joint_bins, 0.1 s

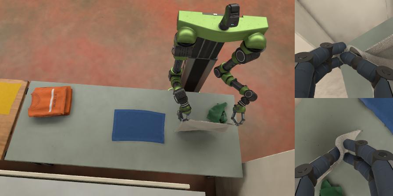R joints -3 -6 140 28 -84 136, 477 -153 1099, 37 0 -93, -59 -77 -24, 0, tips 0 -10 146, 12 7 148, -12 5 148. L joints 30 -20 137 50 -95 17, 474 266 1096, 94 -5 -34, -24 -80 -54, 0, tips 0 3 141, 12 -5 144, -12 -5 144. Torso joints 711. Base. Camera 986 -404 2599, -40 -2 -91, -9 100 2

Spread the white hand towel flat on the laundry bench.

128 129 129 128 126 129 0 128 128 128 128 128 128 128 128 128 128 129 129 128 127 130 0 128 128 128 128 128 128 128 128 128 125 128 128 128
